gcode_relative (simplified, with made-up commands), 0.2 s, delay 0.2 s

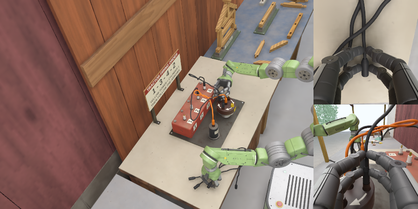R 601 -97 154, 0 100 3, 100 0 -2, 0, tips 19 -6 148, 18 9 149, -18 12 146, -18 -11 146. L 513 388 7, 0 0 -100, -97 23 0, 1, tips 19 6 147, 18 -11 147, -18 -14 146, -18 12 146. Base. Camera 271 1082 1423, 38 -57 -73, -90 -39 -16

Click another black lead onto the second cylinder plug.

T1 G91 G1 X-0.5 Y0.0 Z0.3
T2 G91 G1 X0.0 Y0.0 Z0.0 A0.0 B0.0 C0.0 S0.0
